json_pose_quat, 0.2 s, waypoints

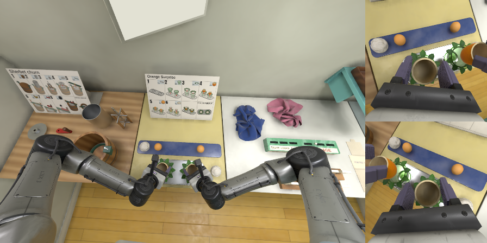R 290 -33 171, 56 45 -70, 62 -78 0, 58. L 285 111 170, 61 -25 -76, -38 -93 0, 59. Base. Head 5 66. Camera 219 5 884, 40 4 -91, 9 -100 0
{"right": {"position": [0.290, -0.033, 0.171], "rotation": [0.128, -0.870, -0.302, -0.368], "gripper": 0.058}, "left": {"position": [0.285, 0.111, 0.170], "rotation": [0.068, 0.920, -0.179, 0.343], "gripper": 0.059}, "base": [0.000, 0.000, 0.000], "head": [0.092, 1.152]}

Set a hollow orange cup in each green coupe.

{"right": {"position": [0.290, -0.033, 0.159], "gripper": 0.057}, "left": {"position": [0.285, 0.111, 0.159], "gripper": 0.058}, "head": [0.091, 1.152]}
